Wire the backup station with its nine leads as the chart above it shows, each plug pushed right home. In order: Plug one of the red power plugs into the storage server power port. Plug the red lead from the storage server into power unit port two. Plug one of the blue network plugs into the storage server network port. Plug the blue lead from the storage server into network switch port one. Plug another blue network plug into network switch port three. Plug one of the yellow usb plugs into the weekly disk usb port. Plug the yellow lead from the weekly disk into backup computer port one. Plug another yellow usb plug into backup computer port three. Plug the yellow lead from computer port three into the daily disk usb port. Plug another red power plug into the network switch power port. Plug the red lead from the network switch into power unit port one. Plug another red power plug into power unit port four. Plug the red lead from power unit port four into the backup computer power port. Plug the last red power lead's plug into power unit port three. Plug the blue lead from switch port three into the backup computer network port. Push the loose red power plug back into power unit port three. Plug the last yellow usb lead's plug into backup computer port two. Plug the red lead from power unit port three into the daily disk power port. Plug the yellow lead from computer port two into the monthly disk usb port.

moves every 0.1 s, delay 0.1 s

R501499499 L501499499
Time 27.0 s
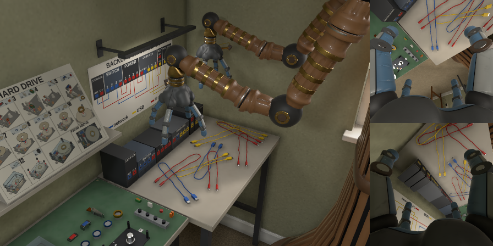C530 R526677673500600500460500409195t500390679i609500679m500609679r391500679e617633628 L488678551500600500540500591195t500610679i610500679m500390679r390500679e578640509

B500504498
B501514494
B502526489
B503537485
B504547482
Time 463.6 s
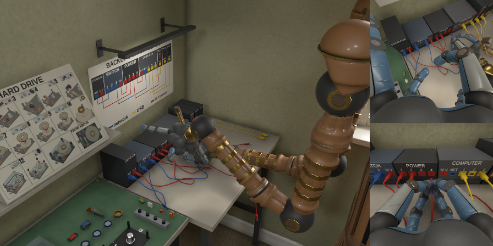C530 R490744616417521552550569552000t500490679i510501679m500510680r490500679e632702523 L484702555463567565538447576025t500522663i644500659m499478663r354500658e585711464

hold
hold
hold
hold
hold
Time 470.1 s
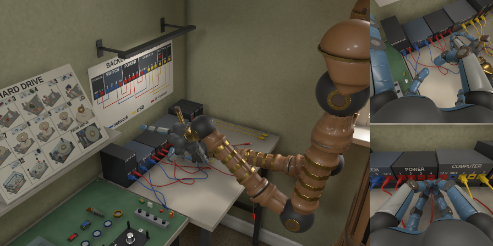C530 R488743618418519554550569551000t500490679i510501679m500510680r490500679e630701524 L484702555463567565538447576025t500522663i644500659m499478663r354500658e585711464

hold
hold
hold
R500499500
R498499501
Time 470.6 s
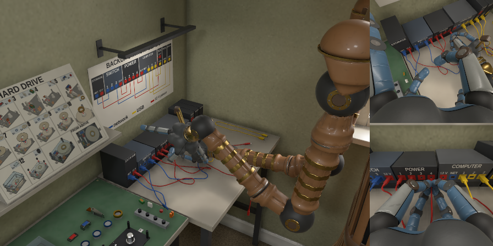C530 R488743618418519554550569551000t500490679i510501679m500510680r490500679e630701524 L484702555463567565538447576025t500522663i644500659m499478663r354500658e585711464

R497500502501501500500
R498500503
R498500503
R497499503
R496499504
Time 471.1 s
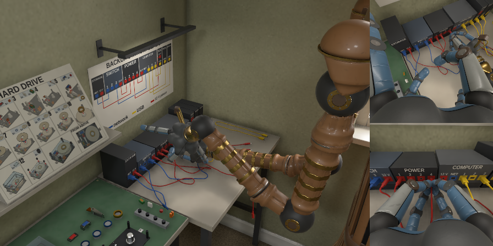C530 R486743618419519555551569551000t500490679i510501679m500510680r490500679e628701526 L484702555463567565538447576025t500522663i644500659m499478663r354500658e585711464

R496500504
R495500505
R493500506
R493500506
R494499506
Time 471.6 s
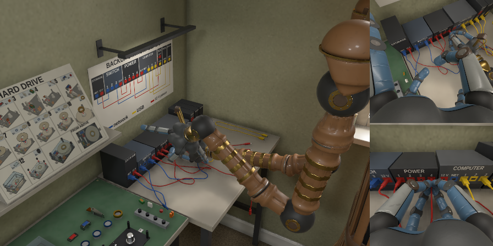C530 R485743619419519555551569551000t500490679i510501679m499510680r490501679e627701527 L484702555463567565538447576025t500522663i644500659m499478663r354500658e585711464

R493498506
hold
R501500501
hold
hold
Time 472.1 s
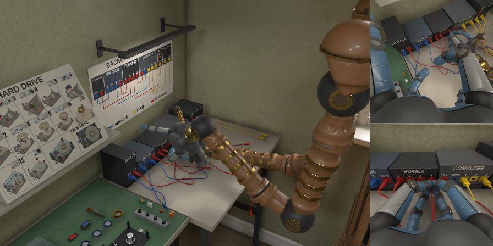C530 R485744619419519555551569551000t500491679i510501679m499510680r490501679e627702527 L484702555463567565538447576025t500522663i644500659m499478663r354500658e585711464

R499498501
hold
hold
hold
hold
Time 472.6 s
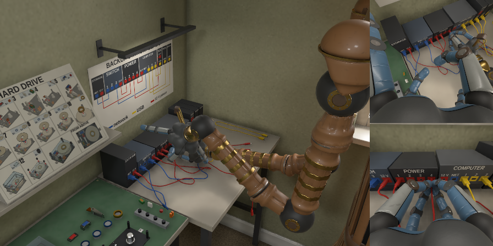C530 R485744619419519555551569551000t500491679i510501679m499510680r490501679e627702527 L484702555463567565538447576025t500522663i644500659m499478663r354500658e585711464

hold
hold
hold
hold
hold
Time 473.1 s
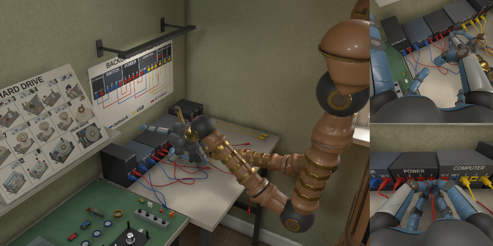C530 R485744619419519555551569551000t500491679i510501679m499510680r490501679e627702527 L484702555463567565538447576025t500522663i644500659m499478663r354500658e585711464

hold
hold
hold
hold
hold
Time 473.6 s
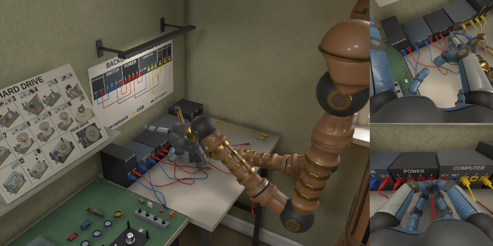C530 R485744619419519555551569551000t500491679i510501679m499510680r490501679e627702527 L484702555463567565538447576025t500522663i644500659m499478663r354500658e585711464

hold
hold
hold
hold
hold
